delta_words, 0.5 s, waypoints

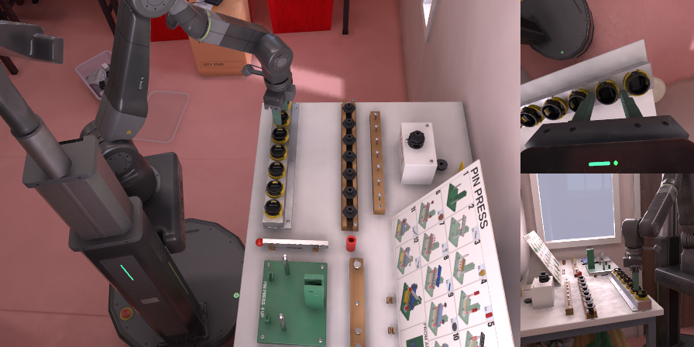R -58 1087 947, 0 100 0, 33 0 94, 48. Base. Camera 1155, -9 82 56, 99 11 0

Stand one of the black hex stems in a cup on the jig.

R right 36 up 27 away 6 cw 31 close 17
